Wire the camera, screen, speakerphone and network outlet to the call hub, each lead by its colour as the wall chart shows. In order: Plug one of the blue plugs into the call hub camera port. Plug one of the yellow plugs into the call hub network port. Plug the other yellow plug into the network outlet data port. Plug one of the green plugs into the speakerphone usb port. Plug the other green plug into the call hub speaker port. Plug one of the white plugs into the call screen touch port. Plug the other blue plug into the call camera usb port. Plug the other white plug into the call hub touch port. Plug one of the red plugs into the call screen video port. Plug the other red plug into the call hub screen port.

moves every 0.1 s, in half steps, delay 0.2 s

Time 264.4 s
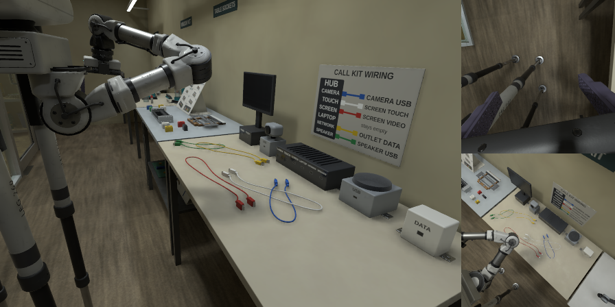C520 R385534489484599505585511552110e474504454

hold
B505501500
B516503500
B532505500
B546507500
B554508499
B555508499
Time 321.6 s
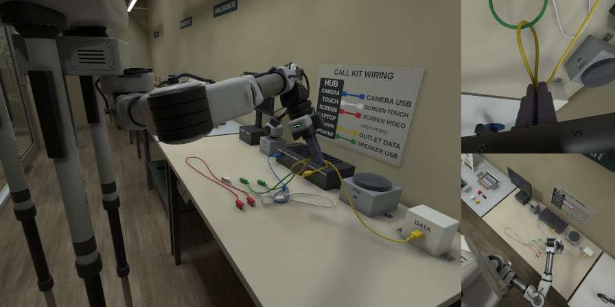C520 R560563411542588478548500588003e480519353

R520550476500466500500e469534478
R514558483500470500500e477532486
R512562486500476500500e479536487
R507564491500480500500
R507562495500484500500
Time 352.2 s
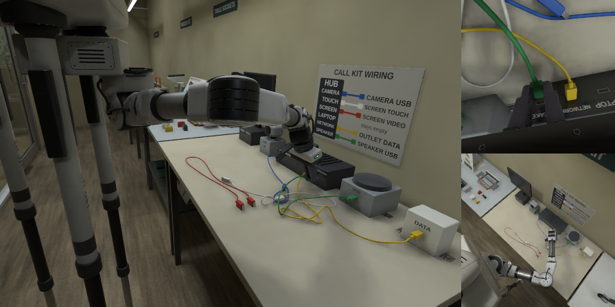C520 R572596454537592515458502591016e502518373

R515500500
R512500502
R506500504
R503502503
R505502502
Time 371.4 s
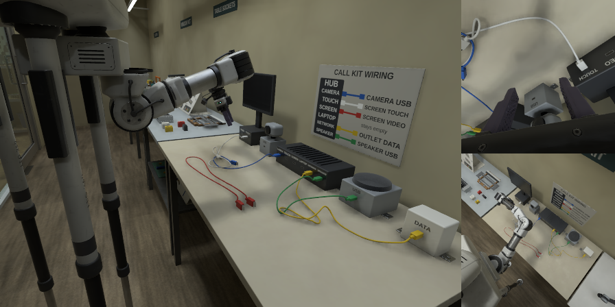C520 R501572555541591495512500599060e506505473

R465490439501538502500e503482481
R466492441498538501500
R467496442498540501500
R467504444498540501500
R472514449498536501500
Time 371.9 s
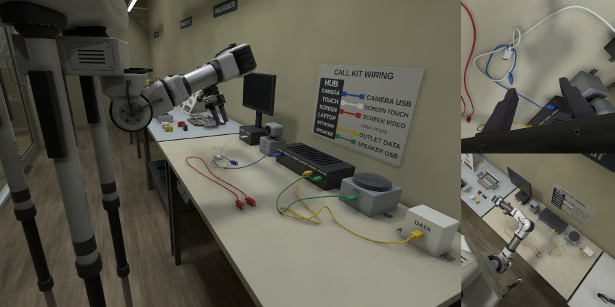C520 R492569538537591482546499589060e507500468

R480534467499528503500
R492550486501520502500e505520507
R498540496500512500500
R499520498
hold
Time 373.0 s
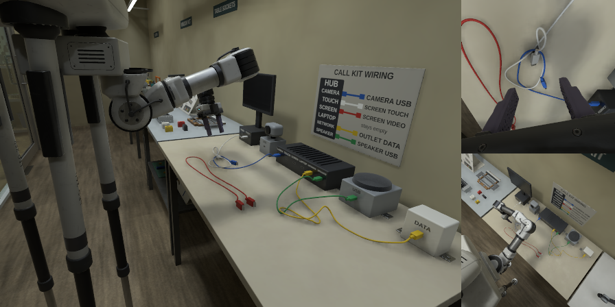C520 R486578528529591471571500570060e509504466

B476521500
B467528500
B460534500
R498500501500502500500 B456537501
B455538501
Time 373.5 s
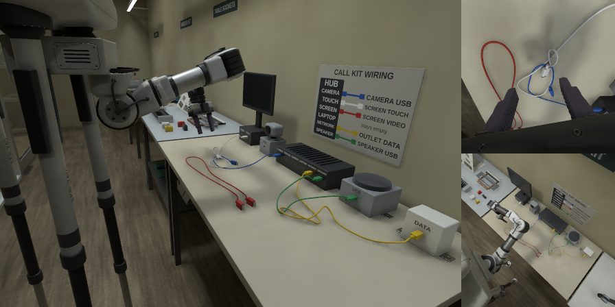C520 R472578534529591471571500570060e498504471

B457536500
B461533500
B467528500
B475522500
B484514500
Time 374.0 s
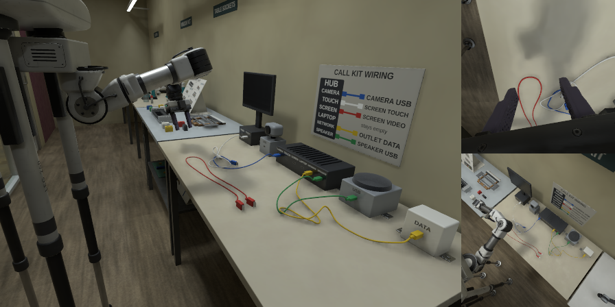C520 R445578548529591471571500570060e471504485

hold
hold
hold
hold
hold
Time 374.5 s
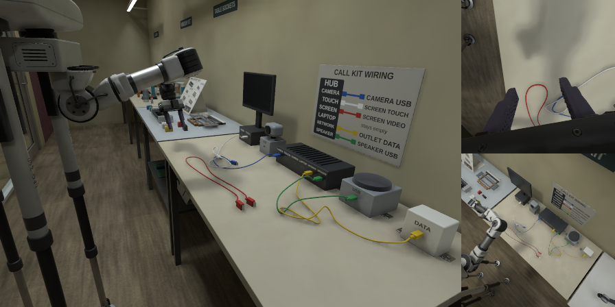C520 R439578551529591471571500570060e462504490

hold
hold
R532502478505498496494
R564506457509496492488
R581506446511496489500
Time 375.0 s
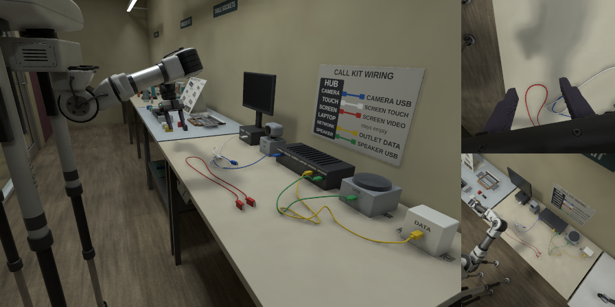C520 R439578551529591472571499570060e462504489

R583506445512496488489
R584506442512496488500e527508401
R588506441512496488493e524516398
R590508440512496488500e521528395
R591510439512496486494e516536391
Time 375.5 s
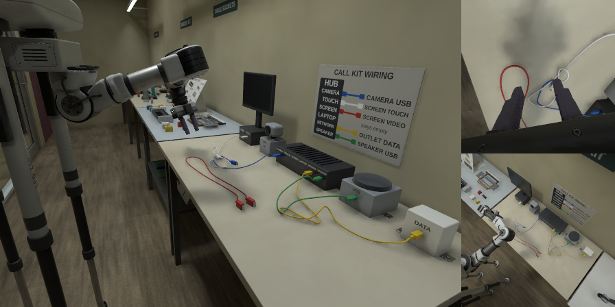C520 R461579536539590483568485572036e469503467

R591510439513496486500
R590512440514496487493
R589516438514496487500e487510399
R588522441514496487496e482512403
R579536446514496487500e482520418
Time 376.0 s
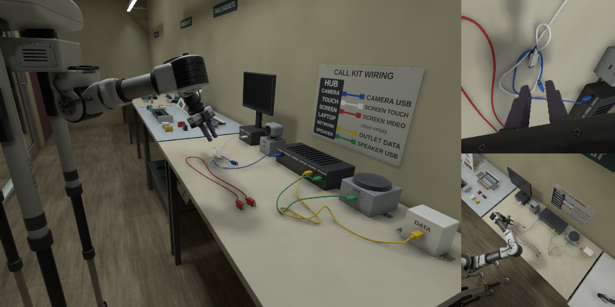C520 R485582520549587496562468572022e472509439

R567550454512496488500
R543556468511496491500
R522554484508498494500
R508538494
R504520498501500497500
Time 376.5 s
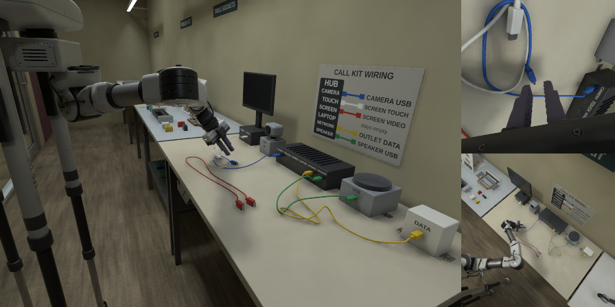C520 R502594508557582507556455569018e468517419

hold
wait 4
R502500499
Re500492504
hold
hold
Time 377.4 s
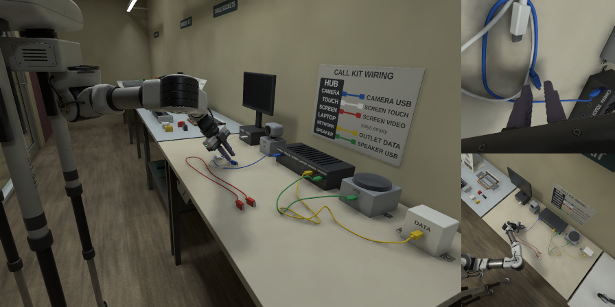C520 R503598508559581508555453569018e468521417

R503508497
R503514492
R503516492
R500514496
R501514497
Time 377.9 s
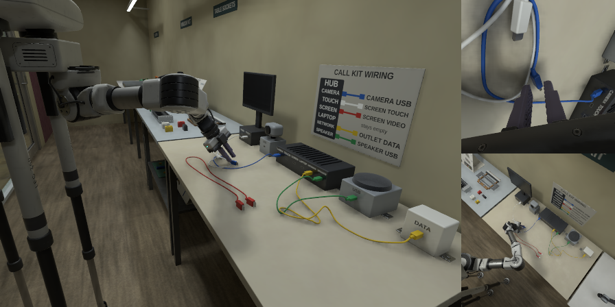C520 R503599507559581508555453569018e468521417

R500512500
R501508502
R503508503
R505508507
R508508509
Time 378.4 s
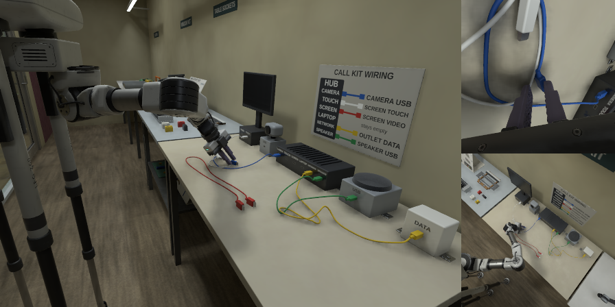C520 R503602506559580508555453569018e468523417

R508508509
R506510508497500503500
R504510505492500508500e507492521
R502510504488500512500e509486531
R502512504479500518500e512484538
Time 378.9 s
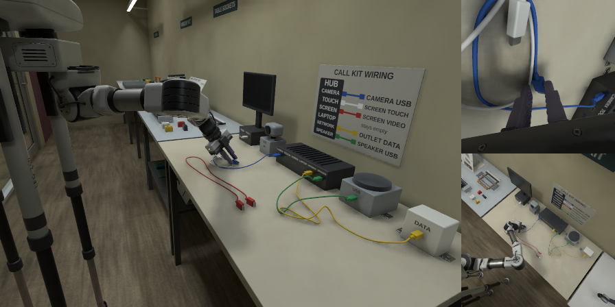C520 R505602509559580508555453569019e469524419

R502508504473500523500e514482553
R502508504471500523500
R502508504472500525500
R502510504472498525500
R500512504473498523500
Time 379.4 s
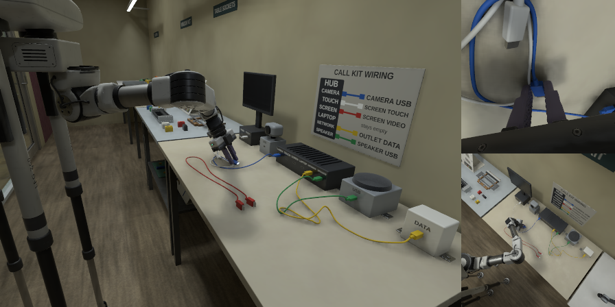C520 R506603509546588491561476576018e472519430

R499510503482500514500
R499508503494500507491
R499508503499500503491
R499508503501500502491
hold
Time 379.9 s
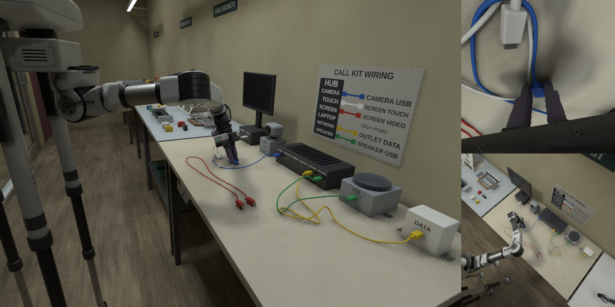C520 R506604509532591474562500578018e474520440

R499508503502500499492
R499508503502500499492
R499508503503500501492
hold
hold
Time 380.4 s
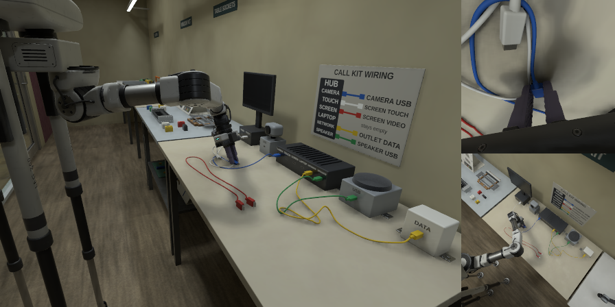C520 R506604509532591474562500578016e474520440

hold
hold
hold
R502472504500492500500e496476495
R505436507499484498500e491454489
R512420508498476496500e488450488
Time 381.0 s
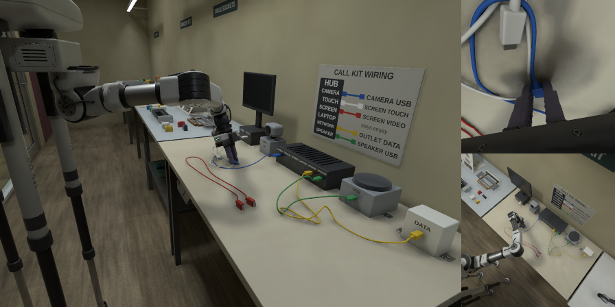C520 R506604509532591474562500578016e474520440

R517430508498470496500e487458486
R524454509498466494500e491472489
R529474512498466494500e494484492
R530488513498464494500
R530496513498464494500
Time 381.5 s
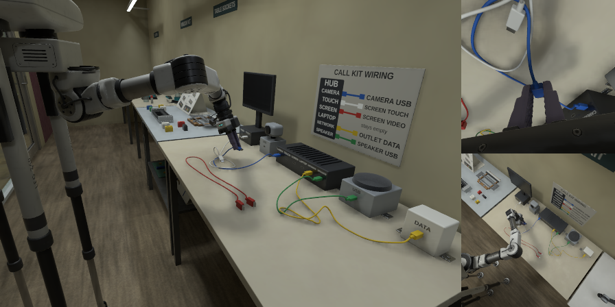C520 R510588511540590481543500590016e471510437

R528500514498464494500
R527500517499464494500
R526498519499464494500e497498488
R526498519499464494500e497498488
R526500519501464493500e498504486
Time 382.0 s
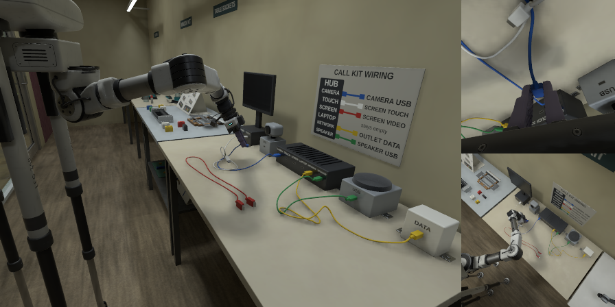C520 R517586515548587494511501599016e471510434

R525500522501464493500e499506487
R528500525501462493500e500508489
R533498525502464495500
R542498528502470495500
R548498530502476495500
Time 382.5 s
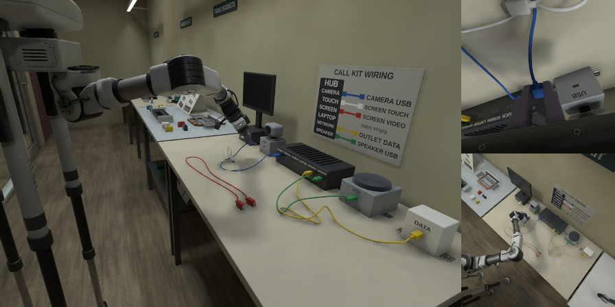C520 R524586521552584511477502597016e471510431

R534498523501484497500
R516498513
R506498504500498500500
hold
hold
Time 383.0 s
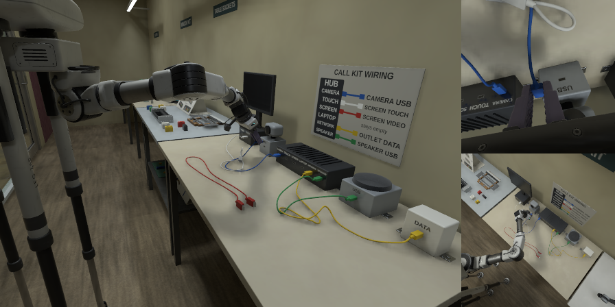C520 R533586527551583522459502591016e472515432

hold
R493514518e503500518
R487530536
R486538543499500498500
R489536541
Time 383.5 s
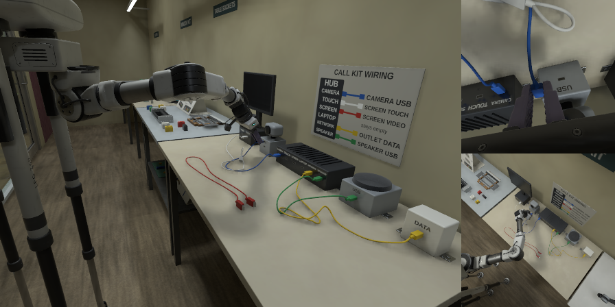C520 R533587528551583522459502591016e472515434

R499530533
R508524523
R508516514
R503508507
R503502501
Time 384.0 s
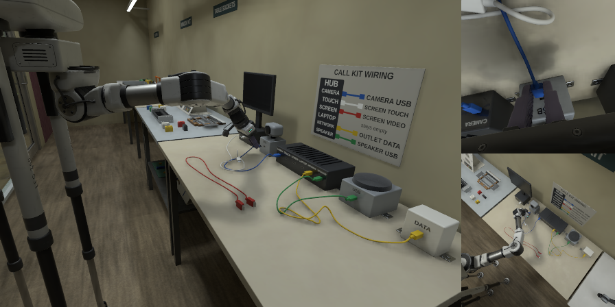C520 R532595538552583521459502591016e475521443

hold
hold
hold
R507498501
R514496503
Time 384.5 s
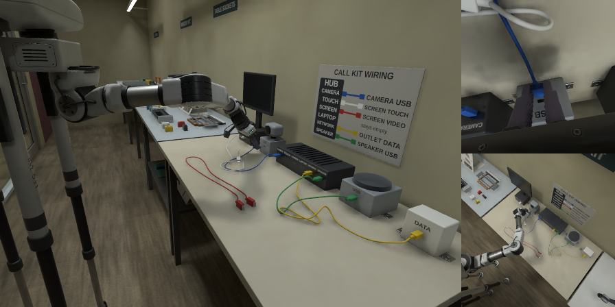C520 R532596539552583522459502591016e475522444

R514496503e500494511
R510498502
R506500504
R505502502
R505502502
